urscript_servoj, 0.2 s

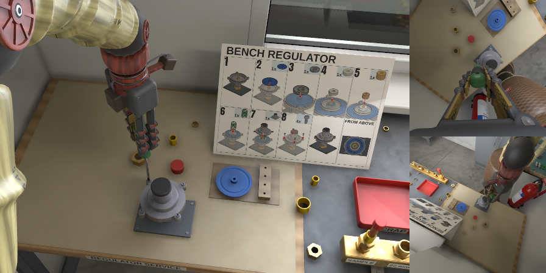R joints 2 -3 32 107 0 44 -138, 486 -16 259, 0 0 -100, -70 -72 0, 30. Torso joints 253. Camera -37 -179 950, 61 4 -79, 7 -100 1
servoj([0.0391, -0.0573, 0.5559, 1.8611, 0.0055, 0.7748, -2.4131])
rq_move(196)
set_torso([0.253])

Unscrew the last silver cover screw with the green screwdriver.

servoj([0.0382, -0.0597, 0.5527, 1.8611, 0.0037, 0.7808, -2.2367])
rq_move(214)
